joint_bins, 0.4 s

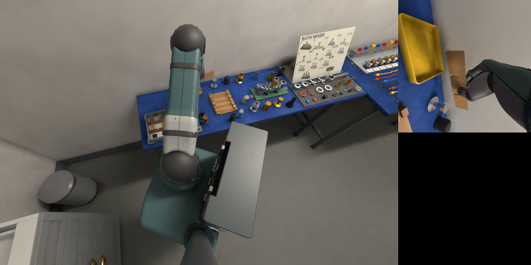R joints 76 53 96 -21 -54, 202 -659 127, -38 -52 -77, 81 -58 0, 0, tips 16 41 123, 22 55 125, 4 55 125. Torso joints 703. Base. Head -71 62. Camera -39 112 856, 15 -44 -88, -95 -33 0

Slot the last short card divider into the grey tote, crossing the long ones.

128 128 128 128 128 1 128 128 128 128 128 128 128 128 128 128 112 128 137 128 128
